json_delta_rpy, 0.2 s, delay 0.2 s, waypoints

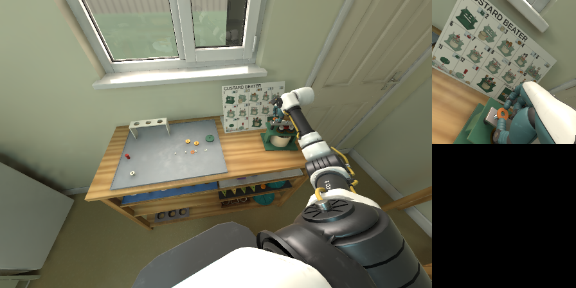R 500 -611 1033, -1 0 -100, 92 -40 -1, 9, tips 18 29 107, 18 63 108, 6 44 65, -10 42 58, -22 40 53. Base. Head -25 48. Camera 64 -40 1542, 60 -28 -75, -42 -91 0

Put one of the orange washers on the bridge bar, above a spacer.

{"arm": {"position": {"x": 0.0, "y": 0.0, "z": -6.0}, "rotation": {"roll": -0.4, "pitch": 0.2, "yaw": -0.8}, "grip": 0.00, "thumb": {"thumb_x": -0.7, "thumb_y": 2.4, "thumb_z": -2.5}, "index": {"index_x": 0.9, "index_y": -5.1, "index_z": -2.6}, "middle": {"middle_x": 0.0, "middle_y": 0.0, "middle_z": 0.1}, "ring": {"ring_x": -0.1, "ring_y": 0.0, "ring_z": 0.0}, "little": {"little_x": 0.8, "little_y": 1.0, "little_z": -0.8}}, "base": {"forward": 0.1, "left": 0.0, "turn_left": 0.0}}
